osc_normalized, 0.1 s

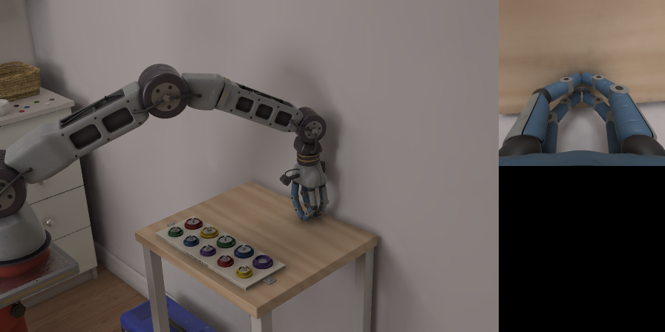R 969 -331 820, 1 0 -100, 8 100 0, 0, tips 18 -8 147, 18 6 147, -18 8 147, -18 -9 147. Base. Camera -123 -1353 1634, 60 69 -41, 74 -67 -5

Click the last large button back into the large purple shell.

[-0.006, -0.002, 0.008, 0.000, 0.000, 0.000, 1.00, 0.000, -0.025, 0.012, 0.000, 0.037, 0.018, 0.000, 0.043, 0.020, 0.000, -0.043, 0.020, 0.000, 0.000, 0.000]
